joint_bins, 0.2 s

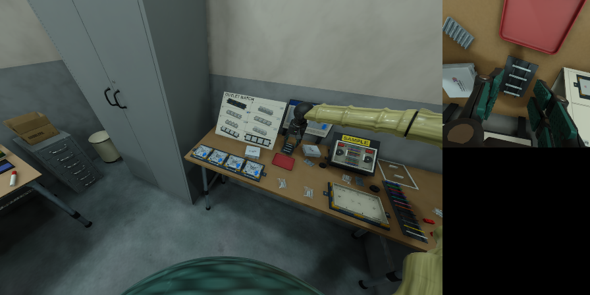R joints 114 57 55 97 86 69 -108, 819 -437 895, 24 -14 -96, 53 85 1, 49. Torso joints 577. Base. Camera 135 -3 1435, 76 -2 -65, -2 -100 0

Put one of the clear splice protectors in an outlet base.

123 123 128 106 135 124 111 112 128 128 128 128
